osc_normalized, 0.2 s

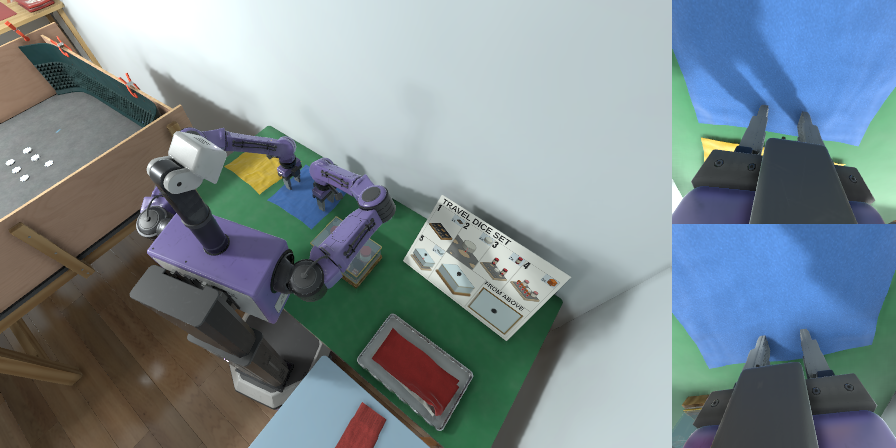R 512 -86 13, 0 0 -100, 96 -28 0, 45. L 563 93 13, 0 0 -100, -96 28 0, 44. Base. Camera -214 -481 1146, 48 24 -84, 38 -92 -4

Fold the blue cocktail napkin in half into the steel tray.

[-0.002, 0.001, -0.008, 0.000, 0.000, 0.000, 0.12, 0.001, 0.000, 0.000, -0.001, 0.013, 0.000, 0.15, 0.000, 0.000, 0.000]
